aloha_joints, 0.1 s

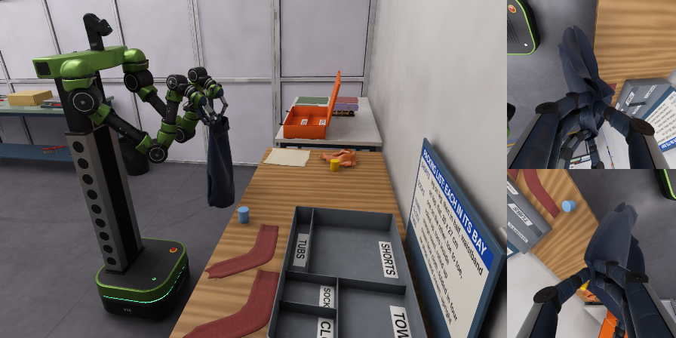R joints -27 36 126 -40 -105 -149, 588 -61 411, 43 7 -90, -79 51 -34, 0, tips 0 -8 146, 12 10 147, -12 6 146. L joints -12 37 126 7 -105 -157, 589 55 411, 24 -38 -90, 97 0 26, 0, tips 0 11 144, 12 -7 145, -12 -4 146. Torso joints 612. Base. Camera 1107 -1450 849, -21 88 -42, 98 21 -5
[-0.212, 0.646, 2.202, 0.115, -1.824, -2.743, 0.00, 0.000, 0.011, 0.144, 0.012, -0.007, 0.145, -0.012, -0.004, 0.146, -0.473, 0.637, 2.193, -0.705, -1.829, -2.596, 0.00, 0.000, -0.008, 0.146, 0.012, 0.010, 0.147, -0.012, 0.006, 0.146, 0.612, 0.000, 0.000, 0.000]

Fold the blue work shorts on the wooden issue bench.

[-0.211, 0.648, 2.202, 0.116, -1.824, -2.743, 0.00, 0.000, -0.010, 0.132, 0.012, 0.009, 0.138, -0.012, 0.014, 0.136, -0.473, 0.639, 2.193, -0.708, -1.830, -2.598, 0.00, 0.000, 0.018, 0.130, 0.012, -0.011, 0.137, -0.012, -0.014, 0.136, 0.587, 0.000, 0.000, 0.000]
